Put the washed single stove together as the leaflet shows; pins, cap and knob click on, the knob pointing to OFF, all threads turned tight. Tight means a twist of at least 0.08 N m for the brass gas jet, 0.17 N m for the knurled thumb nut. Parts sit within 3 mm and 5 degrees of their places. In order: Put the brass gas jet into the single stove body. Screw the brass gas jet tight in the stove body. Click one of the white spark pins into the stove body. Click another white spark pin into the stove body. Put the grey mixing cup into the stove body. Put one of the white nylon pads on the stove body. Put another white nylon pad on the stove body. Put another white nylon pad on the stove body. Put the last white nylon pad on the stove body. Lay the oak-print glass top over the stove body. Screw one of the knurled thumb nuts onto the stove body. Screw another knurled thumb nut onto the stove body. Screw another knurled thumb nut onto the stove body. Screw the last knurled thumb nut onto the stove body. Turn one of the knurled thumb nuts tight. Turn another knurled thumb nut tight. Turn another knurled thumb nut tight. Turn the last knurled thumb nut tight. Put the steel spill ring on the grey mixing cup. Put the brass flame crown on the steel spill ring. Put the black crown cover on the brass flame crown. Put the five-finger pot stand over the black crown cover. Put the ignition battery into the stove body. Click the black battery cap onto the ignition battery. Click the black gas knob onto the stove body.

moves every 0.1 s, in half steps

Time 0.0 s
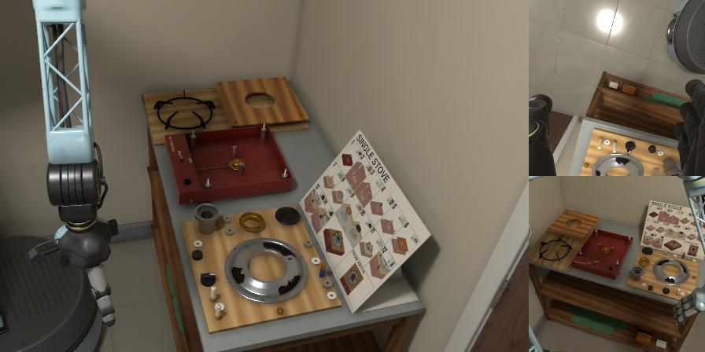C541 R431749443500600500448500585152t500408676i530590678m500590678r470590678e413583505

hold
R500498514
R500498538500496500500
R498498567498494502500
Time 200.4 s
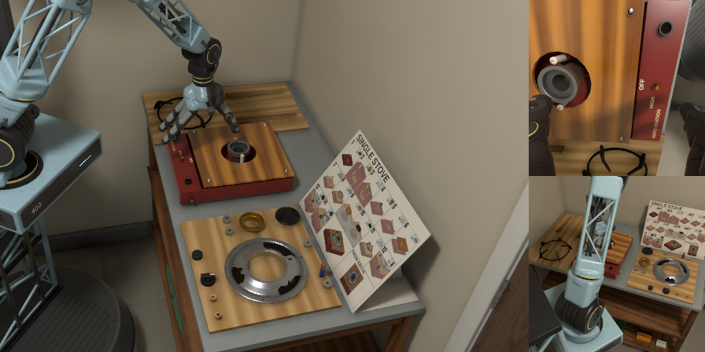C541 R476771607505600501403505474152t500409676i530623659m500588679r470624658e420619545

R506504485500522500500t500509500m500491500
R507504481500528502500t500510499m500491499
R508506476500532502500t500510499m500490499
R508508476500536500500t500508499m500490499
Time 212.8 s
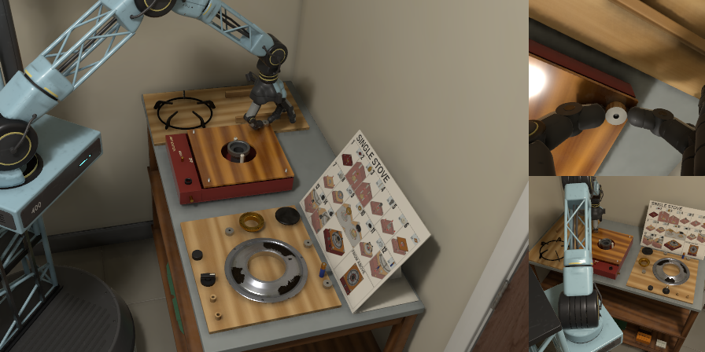C541 R523793652502600502578497562025t500474658i530605672m500523660r470596676e440659600

hold
Rt500499500i500512492r500513493
R500486498i500511493r500519489
R500460498t500501500i500516488r500519488
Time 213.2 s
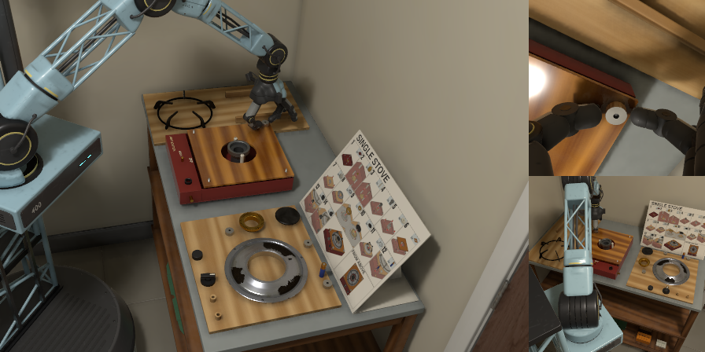C541 R523792652502600502578497562031t500471658i530610669m500525660r470607670e440658599

R495446481500496500500t500499500i500508494m500502500r500515489
R488450449500492500500i500507494r500510492
R483466420500486500500i500508493m500502500r500507494
R478482400498482500500
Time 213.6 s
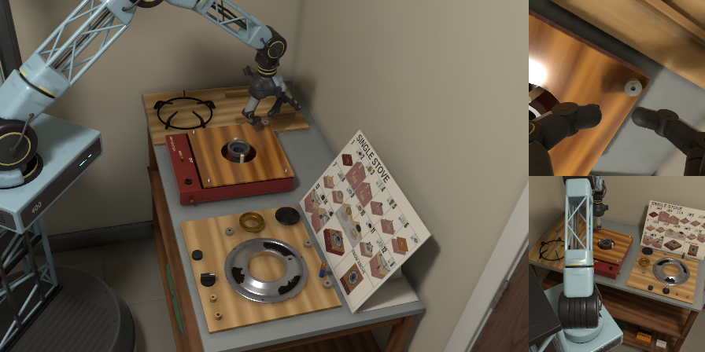C541 R521782642502600503574496567033t500471658i530620661m500527660r470622659e436648592

R477494390498482502500e489452443
R477498390500482502500e489458443
R477500390500482500500e490460439
R475500391498482500500e492462436
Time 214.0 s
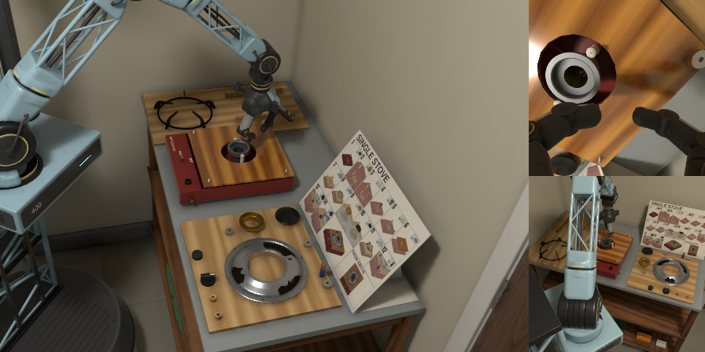C541 R515782619502600503564496577034t500471658i530624657m500528660r470624657e434638578

R475498391498482502500e492466438
R476500388498480502500
R477500390500480502500
R477500390500482500500
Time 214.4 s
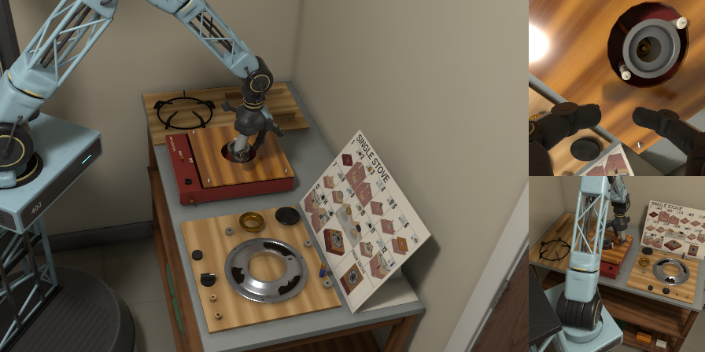C541 R510782595501600503551497586034t500471658i530624657m500528660r470624657e432631564

R477500390498482500500
R475500391498482502500
R477500390498482500500
R477500390500482500500
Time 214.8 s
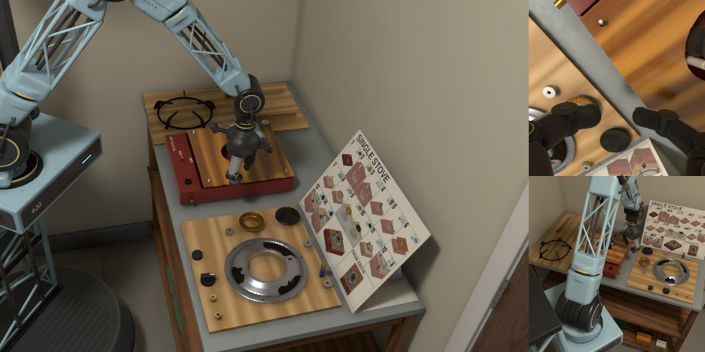C541 R505782570501600503539497592034t500471658i530624657m500528660r470624657e430626550

R477504392500482500500e492486447
R477516392498482502500e498494450
R479538408498484502500e515508453
R485564429500488500500e535524464
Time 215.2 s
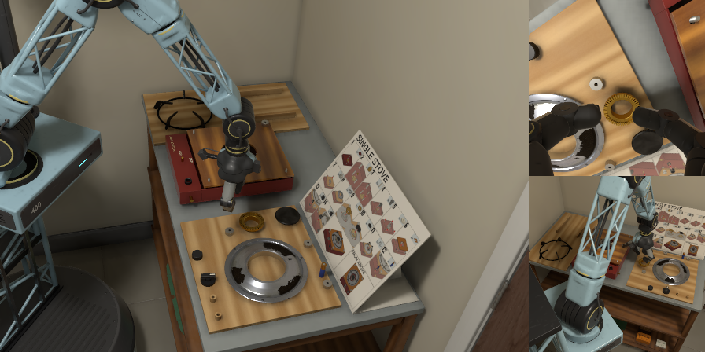C541 R500786548500600503526497597034t500471658i530624657m500528660r470624657e430625537

R491572455500492500500e545532479
R495564479e543532491
R497544492e530524499
Re513510504
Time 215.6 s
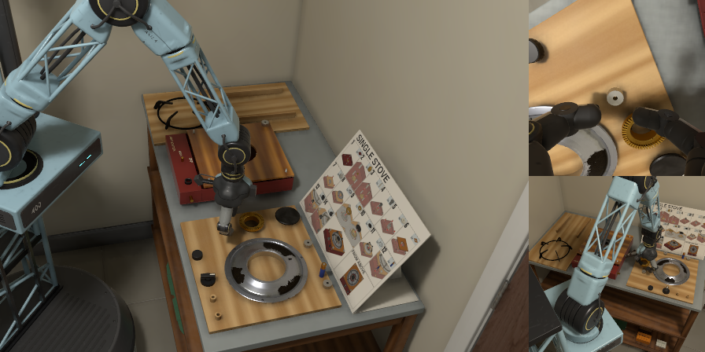C541 R499799542500600503522497597034t500471658i530624657m500528660r470624657e439631534

hold
hold
R500500500
R500512500
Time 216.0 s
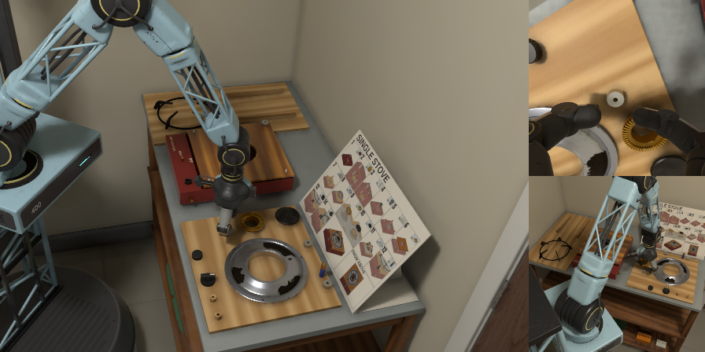C541 R499800542500600503522497597034t500471658i530624657m500528660r470624657e439631535

R500532502498500500500
R500546502
R500544502
R500530498
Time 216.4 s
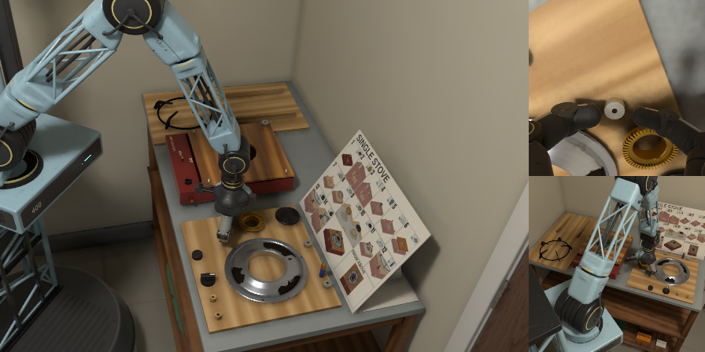C541 R499808542500600502522498597034t500471658i530624657m500528660r470624657e445636536

hold
hold
Rt500502500m500498500
R498500500t500506500m500495500
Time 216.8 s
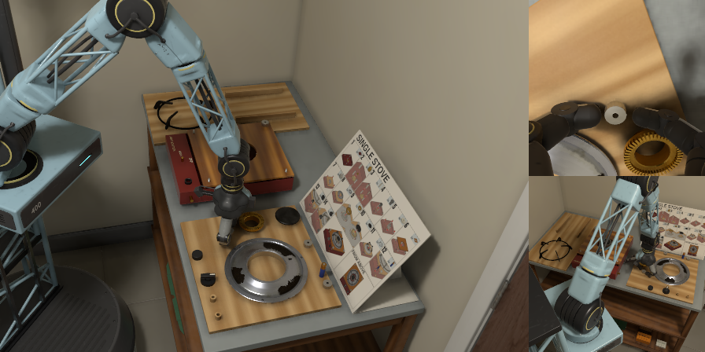C541 R499809542500600502522498597033t500471658i530624657m500527660r470624657e446637536

Rm500495500
Rm500495500
Rm500495500
Rt500502500m500495500
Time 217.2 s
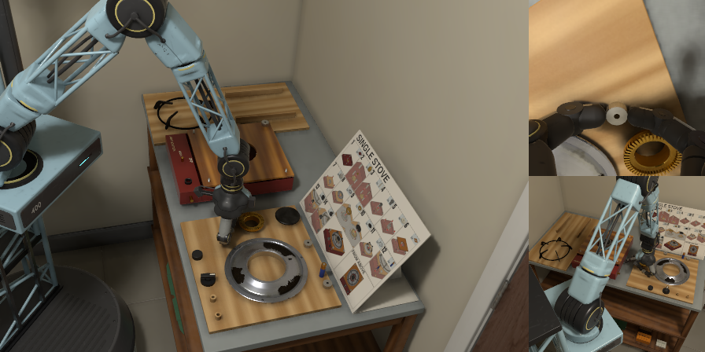C541 R499809542500600502522498597022t500476658i530624657m500521660r470624657e446637536

Rt500498500m500499499
Rt500500499i500497503m500497498r500497503
Rt500501498i500493506m500496497r500493506
R500498500t500503498m500495498r500493506
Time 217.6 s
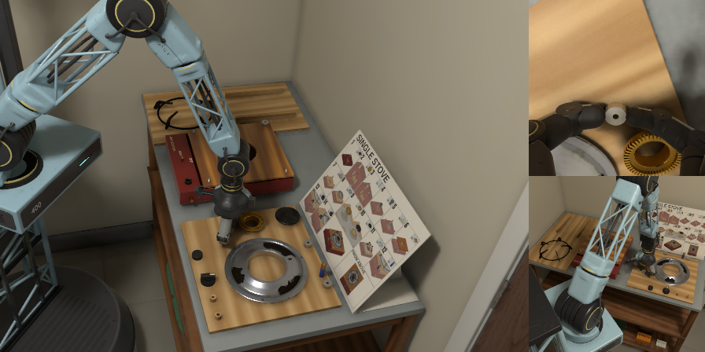C541 R499810542500600502522498597021t500475657i530620661m500520659r470620661e446637536

R500494500t500503499i500492506r500492506
R500484500i500492506r500492506
R500474500i500492506r500492506
R500468500i500492505r500492505
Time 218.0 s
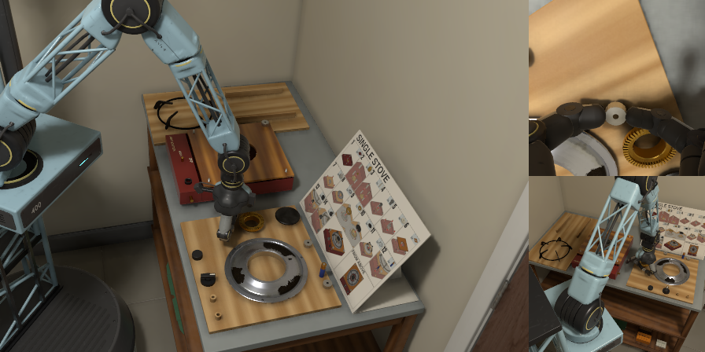C541 R499805542500600502522498597021t500476657i530611668m500520659r470611668e444635536

R500468500t500503499i500494504r500494504
R500480500
Ri500495503r500495503
Ri500497502r500497502
